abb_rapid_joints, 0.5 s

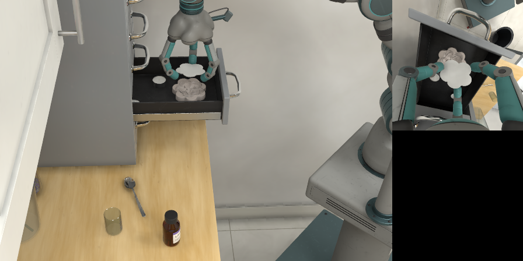R joints -38 15 7 75 1 84 -88, 511 297 227, -1 1 -100, -58 81 1, 71, tips 0 -48 179, 39 22 179, -39 22 179. Camera -288 1202 1092, 48 -57 -67, -75 -66 2
MoveAbsJ [-37.7,14.7,6.6,74.6,0.6,84.4,-87.9], vmax, fine, tool0;
g_MoveTo 71.3;
Set_thumb [0.0,-47.6,179.1];
Set_index [38.6,21.8,178.7];
Set_middle [-38.5,22.1,178.8];

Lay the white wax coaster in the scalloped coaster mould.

MoveAbsJ [-36.2,14.3,9.6,78.5,0.6,77.4,-89.1], vmax, fine, tool0;
g_MoveTo 56.7;
Set_thumb [0.0,-43.7,178.2];
Set_index [34.0,19.2,177.4];
Set_middle [-34.0,19.4,177.5];
